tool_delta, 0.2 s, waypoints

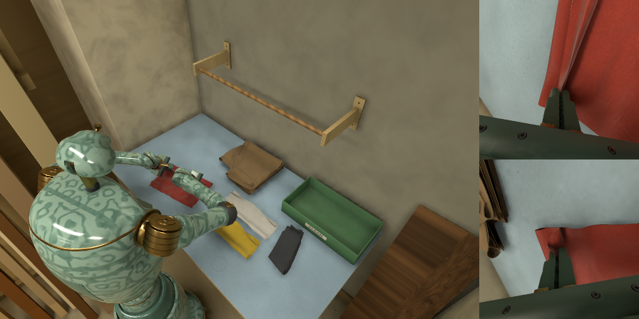R -226 1126 956, 27 82 50, -45 56 -69, 2. L -411 1127 1076, 24 83 51, -43 56 -71, 3. Base. Camera 1158, -2 70 71, 100 2 0

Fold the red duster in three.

R499482491498501500502 L499486490498500500497 B500500500
